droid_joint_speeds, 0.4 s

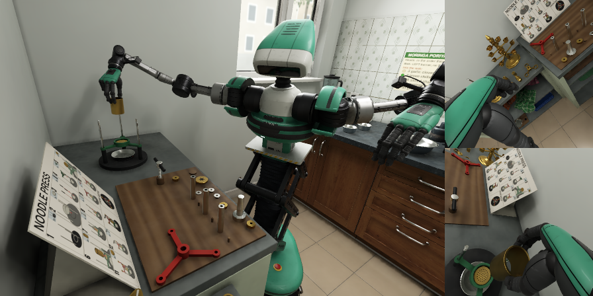R joints 101 78 -53 46 96 -101 -57, 428 -642 318, 0 1 -100, 86 51 0, 48, tips 15 13 124, 24 77 126, 6 76 125, -10 42 56, -22 42 51. L joints 79 123 -48 121 128 -72 -25, 322 411 321, 1 0 -100, -87 50 -1, 96, tips 15 12 123, 21 -106 124, 4 -106 125, -13 -107 122, -28 -104 102. Torso joints 230. Base. Camera 1003 339 539, -77 -51 -39, -57 82 5

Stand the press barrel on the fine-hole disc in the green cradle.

[-0.75, 0.35, -0.19, 0.36, 0.68, 0.65, -0.15, 0.65, 0.000, 0.000, 0.000, 0.000, 0.000, 0.000, 0.000, 0.000, 0.000, 0.000, 0.000, 0.000, 0.000, 0.000, 0.000, 0.00, 0.00, 0.00, 0.00, 0.00, 0.00, 0.00, 0.00, 0.000, 0.000, 0.000, 0.000, 0.000, 0.000, 0.000, 0.000, 0.000, 0.000, 0.000, 0.000, 0.000, 0.000, 0.000, 0.000, 0.000, 0.000, 0.000]
